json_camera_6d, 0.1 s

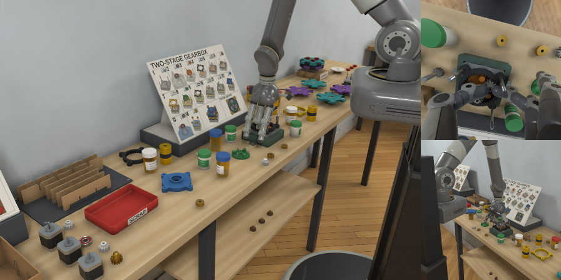R 203 -53 1451, -1 89 46, -48 40 -78, 6, tips 0 -17 158, 30 101 174, 0 13 160, -30 95 176. Base. Camera 647, 1 -90 -44
{"arm": {"position": [0.203, -0.053, 1.451], "rotation": [0.876, 0.227, -0.425, -0.482, 0.401, -0.779], "gripper": 0.006, "thumb": [0.000, -0.017, 0.158], "index": [0.030, 0.101, 0.174], "middle": [0.000, 0.013, 0.160], "ring": [-0.030, 0.095, 0.176]}, "base": [0.000, 0.000, 0.000]}

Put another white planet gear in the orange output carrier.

{"arm": {"position": [0.203, -0.052, 1.451], "rotation": [0.876, 0.227, -0.426, -0.482, 0.401, -0.779], "gripper": 0.010, "thumb": [0.000, -0.019, 0.158], "index": [0.030, 0.101, 0.174], "middle": [0.000, 0.015, 0.160], "ring": [-0.030, 0.095, 0.176]}, "base": [0.000, 0.000, 0.000]}
